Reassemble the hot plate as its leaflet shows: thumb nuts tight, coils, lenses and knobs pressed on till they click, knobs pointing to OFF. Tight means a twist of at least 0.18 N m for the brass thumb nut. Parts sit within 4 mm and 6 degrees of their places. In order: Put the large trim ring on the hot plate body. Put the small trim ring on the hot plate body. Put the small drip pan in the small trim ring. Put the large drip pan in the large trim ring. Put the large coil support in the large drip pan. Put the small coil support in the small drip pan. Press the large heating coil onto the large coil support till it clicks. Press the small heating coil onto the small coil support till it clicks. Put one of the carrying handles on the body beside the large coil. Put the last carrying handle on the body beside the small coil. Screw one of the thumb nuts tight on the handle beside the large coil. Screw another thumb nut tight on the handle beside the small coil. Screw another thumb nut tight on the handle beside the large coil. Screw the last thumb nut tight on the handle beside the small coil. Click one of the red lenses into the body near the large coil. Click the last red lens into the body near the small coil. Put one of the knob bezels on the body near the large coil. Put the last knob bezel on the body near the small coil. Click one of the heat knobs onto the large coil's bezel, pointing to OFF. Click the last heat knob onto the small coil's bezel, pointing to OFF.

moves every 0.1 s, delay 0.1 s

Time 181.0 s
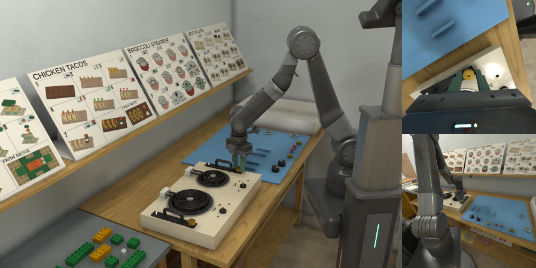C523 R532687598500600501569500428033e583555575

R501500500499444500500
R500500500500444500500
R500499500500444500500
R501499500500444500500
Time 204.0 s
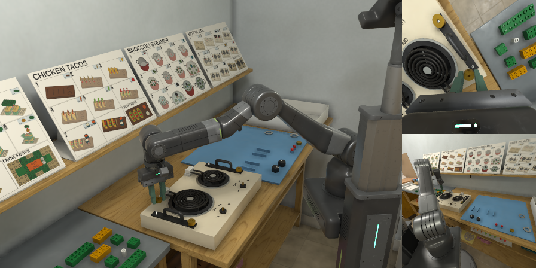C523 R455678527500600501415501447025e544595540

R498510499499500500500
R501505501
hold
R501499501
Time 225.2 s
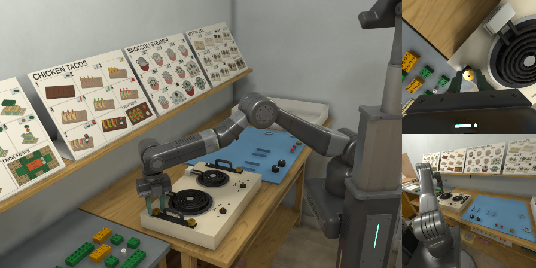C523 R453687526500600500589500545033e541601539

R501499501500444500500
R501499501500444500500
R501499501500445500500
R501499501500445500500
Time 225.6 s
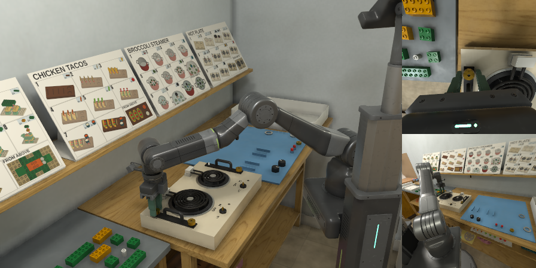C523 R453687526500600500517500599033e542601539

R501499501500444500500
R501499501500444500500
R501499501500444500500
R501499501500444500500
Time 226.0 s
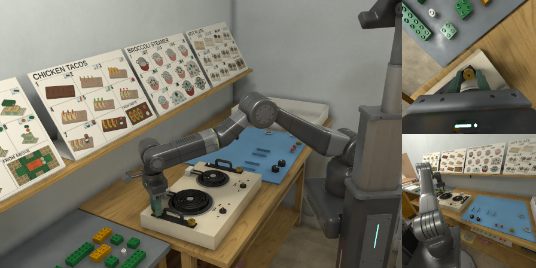C523 R453687526500600500447500585033e542601539

R501499501500444500500
R501500501500444500500
R501500501500445500500
R501499501500445500500
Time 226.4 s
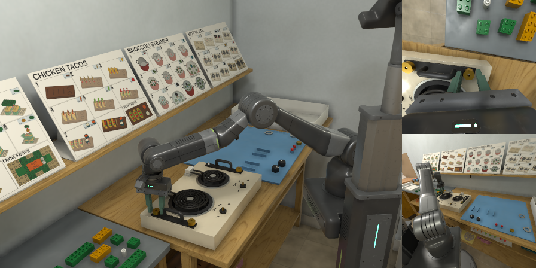C523 R453687526500600500402500517033e542601539

R501499501500444500500
R502499501500444500500
R502499500500444500500
R501499500500444500500
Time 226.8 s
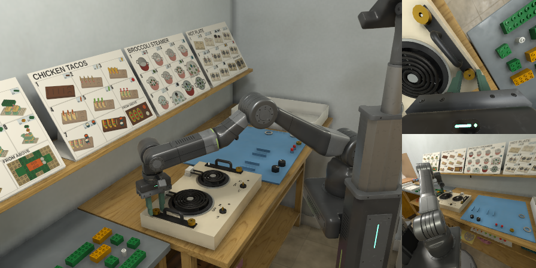C523 R454687526500600500421500439033e541601539

R501499501500448500467
R501499501500463500500
R501499501500479500500
R501499501500490500500
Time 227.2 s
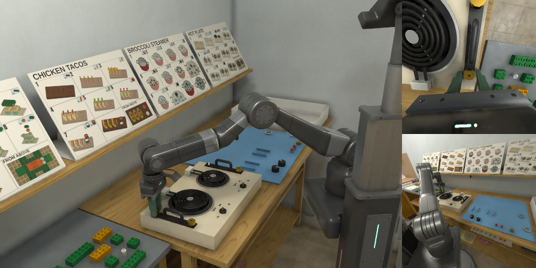C523 R453687526500600501476501403033e541601539

hold
hold
hold
hold
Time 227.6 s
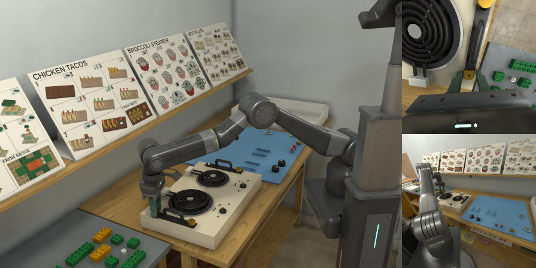C523 R453687526500600501479501402027e541601539

hold
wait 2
R501499501500520500500
R501499501500540501500
R501499501500550501500
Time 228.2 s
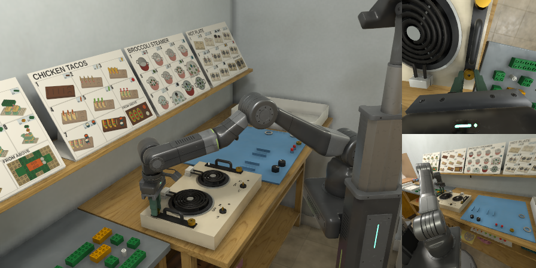C523 R453687526500600500460501408024e541601539

R501499501500554500500
R501499501500556500500
R501499501500556500500
R501499501500555500500
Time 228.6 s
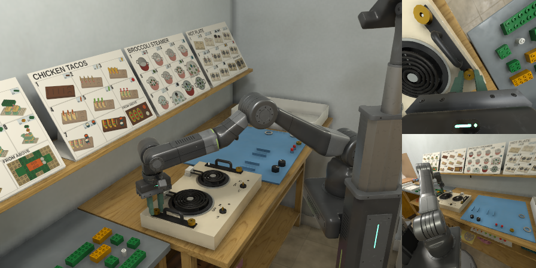C523 R453687526500600500406500465024e541601539

R501499501500556501500
R501499501500556501500
R501499501500556500500
R501499501500556500500
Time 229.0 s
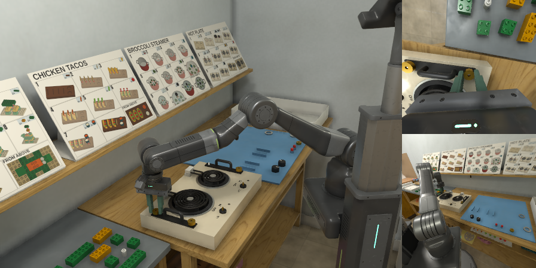C523 R453687526500600500411500546024e541601539

R501499501500556500500
R501499501500556500500
R501499501500556500500
R501499501500555500500
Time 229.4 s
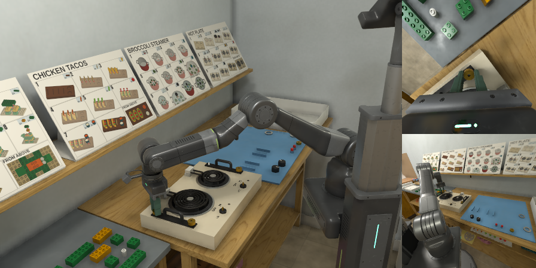C523 R453687526500600500474500597024e541601539

R501499501500555500500
R502499501500556500500
R502499501500556500500
R501499501500556500500
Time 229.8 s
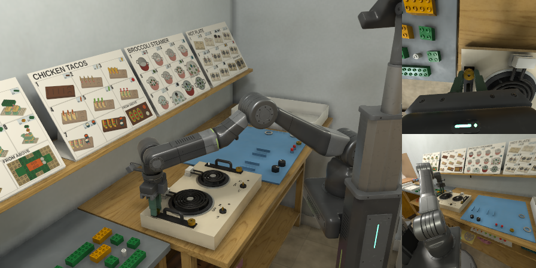C523 R453687526500600500553500585024e541601539

R501499501500556500500
R501499501500553500500
R501499501500548500500
R501499501500530500500
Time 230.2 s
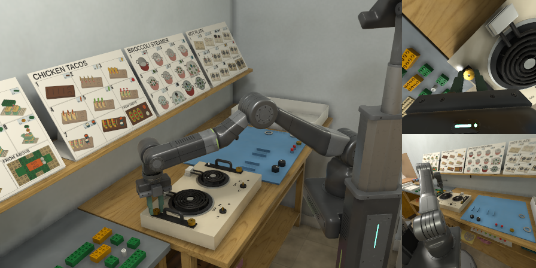C523 R453687526500600500595500531026e541601539

R501499501500512500500
hold
hold
R501499501500515500500
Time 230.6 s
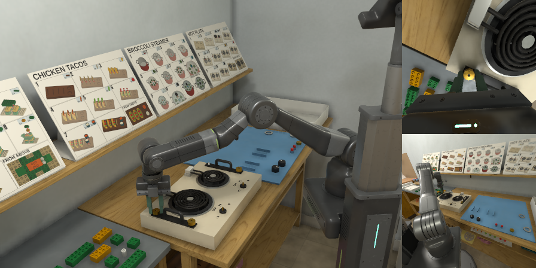C523 R453687526500600500600500505026e541601539

R501499501500527500500
R501499501500520501500
R501499501500507501500
R501499501500501500500
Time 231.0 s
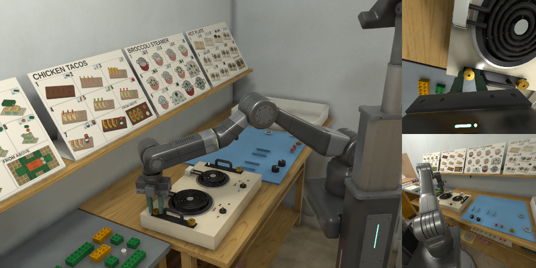C523 R453687526500600500598500480025e541601539

hold
hold
R501499501500514500500
R501499501500526500500
R501499501500521500500
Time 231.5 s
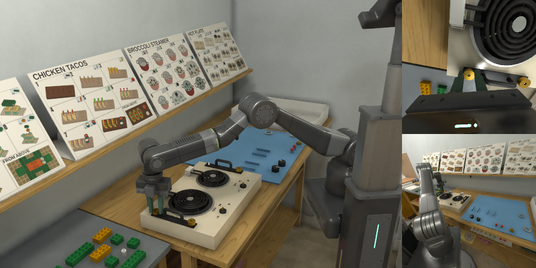C523 R453687526500600500594500467025e541601539

hold
hold
hold
R501499501500502500513
hold
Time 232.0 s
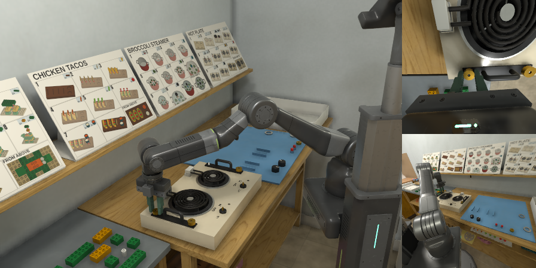C523 R453687526500600500590500456025e541601539

hold
hold
hold
hold
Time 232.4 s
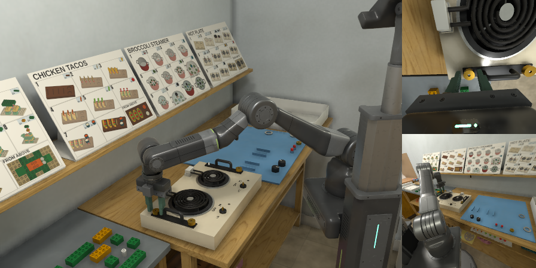C523 R453687526500600500589500455038e541601539

hold
hold
R503491502
R506483505500499500500
R518483515500495501500
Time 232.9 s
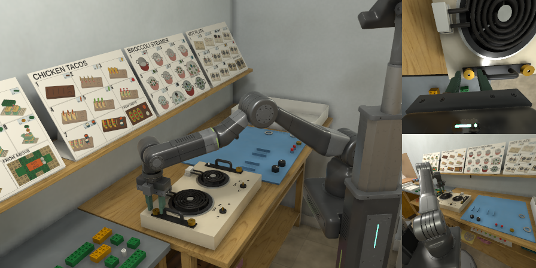C523 R454685527500600501589500454038e542600539

R532489526500491500500
R546492535499487499500
R549496540499486500500
R550497542500486500500
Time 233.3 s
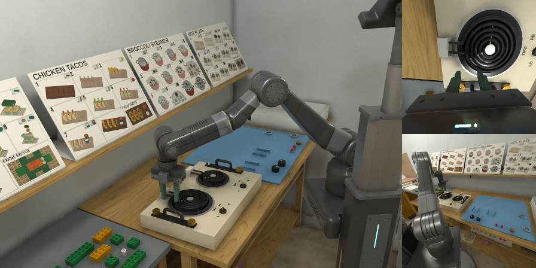C523 R468681539500600500595500468038e550585545

R550497542501486499500
R550497541501486499500
R550497541500486500500
R550497541500486500500
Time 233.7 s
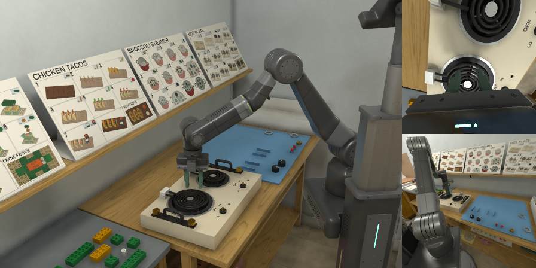C523 R489680557500600500599500488038e563569554

R551497542500486499500
R550497542500486499500
R550497541500486499500
R550497541501486500500
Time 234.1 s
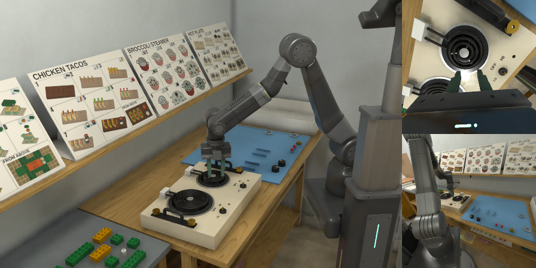C523 R512679577500600500599500512038e579557566

R550497541501486500500
R550497541500486499500
R550498541500486499500
R550498542501486500500
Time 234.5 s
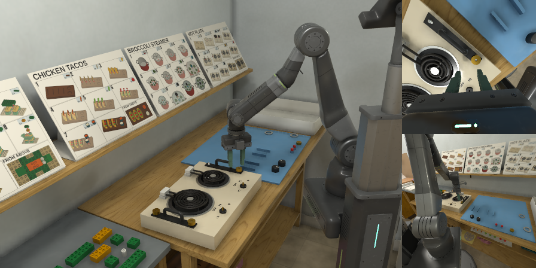C523 R531678593500600499595500530038e589552572

R550497541501486500500
R550497541501486499500
R549497541501486499500
R550498542500486499500
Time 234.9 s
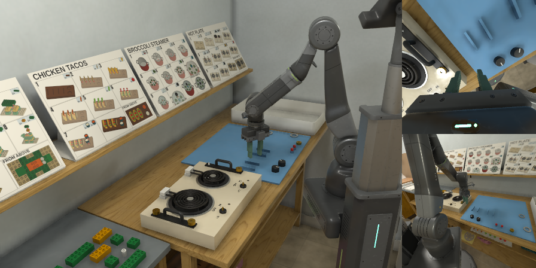C523 R552677611500600500587500550038e601548578

R550497542500486499500
R550497542501486500500
R550497541501486500500
R550498541501486499500
